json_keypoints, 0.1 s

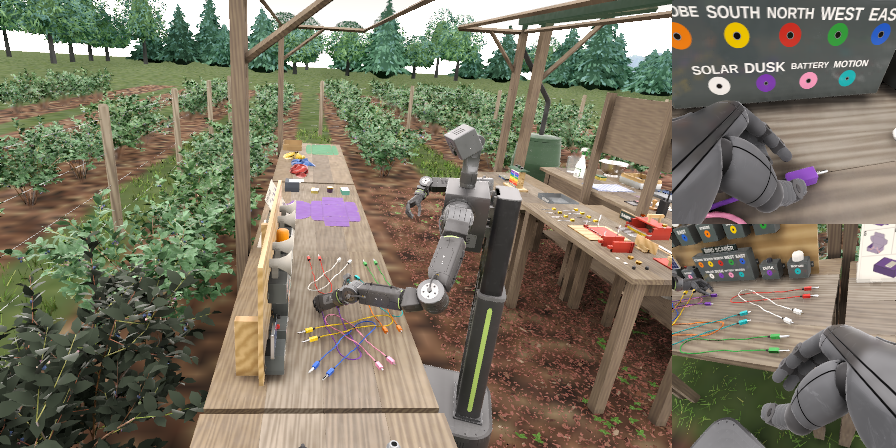R 269 -377 1020, -36 66 -66, 93 33 -17, 21, tips 12 23 105, 18 56 105, 3 57 105, -10 57 102, -23 58 92. L 541 323 826, 30 -60 -74, -89 -46 1, 11, tips 12 -23 104, 13 -56 105, 5 -37 62, -8 -34 56, -18 -33 50. Base. Camera 108 1770 1739, 24 -90 -35, -96 -28 5
{"right": {"points": [311.7, -456.9, 1098.9, 249.6, -384.0, 1023.8, 287.7, -370.4, 1016.7], "thumb": [12.2, 22.5, 104.6], "index": [17.6, 55.8, 105.1], "middle": [3.4, 56.5, 104.8], "ring": [-10.4, 56.8, 102.3], "little": [-23.2, 58.1, 91.8]}, "left": {"points": [504.8, 394.1, 915.6, 527.4, 315.5, 826.5, 554.9, 329.7, 826.4], "thumb": [12.3, -22.8, 104.1], "index": [12.8, -55.9, 105.2], "middle": [5.2, -36.8, 62.3], "ring": [-8.2, -33.7, 55.7], "little": [-18.0, -32.8, 50.4]}, "base": [0.0, 0.0, 0.000]}

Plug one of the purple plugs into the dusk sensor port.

{"right": {"points": [311.7, -457.0, 1098.8, 249.5, -384.0, 1023.8, 287.7, -370.3, 1016.7], "index": [17.6, 56.2, 105.1], "middle": [3.4, 56.7, 104.9], "ring": [-10.5, 56.9, 102.3], "little": [-23.1, 58.5, 91.8]}, "left": {"points": [507.1, 388.4, 901.2, 530.1, 309.9, 812.0, 557.7, 324.3, 811.9], "thumb": [12.4, -22.8, 104.1], "index": [12.6, -56.3, 105.3], "middle": [5.1, -36.3, 62.5], "little": [-17.8, -33.6, 50.0]}, "base": [-0.3, 0.1, 0.000]}
